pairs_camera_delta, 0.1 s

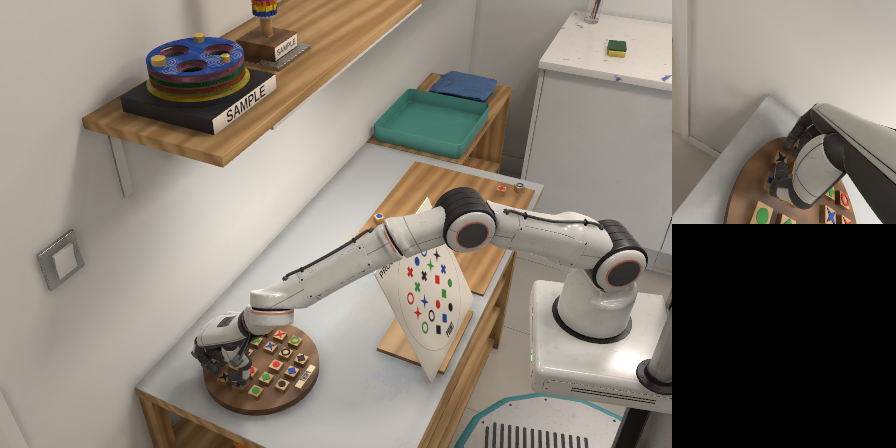R -252 345 1515, 1 80 60, -88 -27 38, 11, tips 24 43 154, 25 91 157, 9 61 105, -14 57 94, -31 56 84. Base. Camera 1971, -2 -80 -60

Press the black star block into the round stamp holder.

position x=+0 y=+1 z=+1 grip=-6 thumb thumb_x=+0 thumb_y=+4 thumb_z=+1 index index_x=+1 index_y=-4 index_z=+0 middle middle_x=+0 middle_y=+0 middle_z=+0 ring ring_x=+0 ring_y=+0 ring_z=+0 little little_x=+0 little_y=+0 little_z=+0 | base forward=+0 left=+0 turn_left=+0.0
